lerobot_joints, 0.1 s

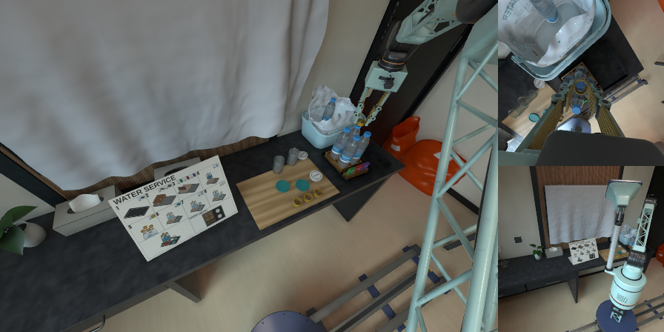R joints -7 52 68 0 61 2, 987 118 259, -1 0 -100, 9 -100 0, 37. Torso joints 124. Base. Camera 49 245 820, 58 30 -76, 46 -89 0
{"j1.pos": -7.0, "j2.pos": 51.7, "j3.pos": 67.7, "j4.pos": 0.0, "j5.pos": 61.4, "j6.pos": 2.2, "grip.pos": 21, "t1.pos": 123.7, "forward.pos": 0.0, "left.pos": 0.0, "turn_left.pos": 0.0}

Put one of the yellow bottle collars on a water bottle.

{"j1.pos": -7.1, "j2.pos": 51.5, "j3.pos": 68.5, "j4.pos": -0.1, "j5.pos": 60.2, "j6.pos": 2.3, "grip.pos": 21, "t1.pos": 123.7, "forward.pos": 0.1, "left.pos": 0.0, "turn_left.pos": 0.0}
